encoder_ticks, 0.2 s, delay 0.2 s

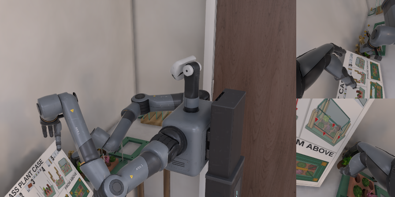R joints 90 3 -81 87 50 -90 104, 480 249 86, 0 0 -100, 100 1 0, 26, tips 17 24 124, 25 67 125, 6 66 125, -13 42 58. L joints 16 81 33 110 107 -100 -9, 450 400 333, 1 -1 -100, -76 64 -1, 96, tips 17 13 122, 29 -106 123, 6 -107 125, -18 -107 121. Torso joints 574. Camera -452 1290 1015, 44 -81 -39, -88 -47 -3
3076,2084,1126,3040,2619,1024,3227,26,17,24,124,25,67,125,6,66,125,-13,42,58,2226,2967,2418,3298,3271,906,1948,96,17,13,122,29,-106,123,6,-107,125,-18,-107,121,574

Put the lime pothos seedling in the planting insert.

3103,2176,1209,3135,2656,1046,3070,11,18,33,122,25,62,124,6,60,123,-13,42,58,2219,2961,2420,3304,3266,908,1948,96,17,13,122,29,-106,123,6,-107,125,-18,-107,121,578
